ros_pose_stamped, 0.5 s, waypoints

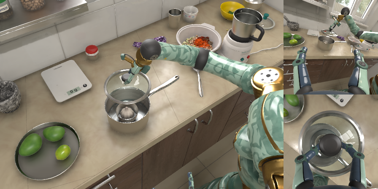R 492 -217 197, 47 -3 -88, -5 -100 0, 32, tips 0 -23 96, 0 21 96. L 293 158 245, 48 -87 -7, -85 -49 21, 83, tips 0 50 96, 0 -49 97. Camera 329 394 875, 11 -62 -78, -98 -18 0
right_pose: {position: {x: 0.4916, y: -0.2175, z: 0.1968}, orientation: {x: 0.970, y: -0.022, z: 0.242, w: 0.008}}
right_gripper: {position: 0.0324}
right_thumb: {thumb_x: 0.0000, thumb_y: -0.0225, thumb_z: 0.0959}
right_index: {index_x: 0.0000, index_y: 0.0208, index_z: 0.0964}
left_pose: {position: {x: 0.2928, y: 0.1581, z: 0.2448}, orientation: {x: 0.667, y: -0.302, z: 0.547, w: 0.406}}
left_gripper: {position: 0.0832}
left_thumb: {thumb_x: 0.0000, thumb_y: 0.0497, thumb_z: 0.0964}
left_index: {index_x: 0.0000, index_y: -0.0494, index_z: 0.0967}

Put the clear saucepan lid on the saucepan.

right_pose: {position: {x: 0.4866, y: -0.1763, z: 0.1854}, orientation: {x: 0.970, y: -0.014, z: 0.241, w: 0.005}}
right_gripper: {position: 0.0176}
right_thumb: {thumb_x: 0.0000, thumb_y: 0.0043, thumb_z: 0.0840}
right_index: {index_x: 0.0000, index_y: -0.0172, index_z: 0.0734}
left_pose: {position: {x: 0.2926, y: 0.1583, z: 0.2449}, orientation: {x: 0.666, y: -0.302, z: 0.548, w: 0.406}}
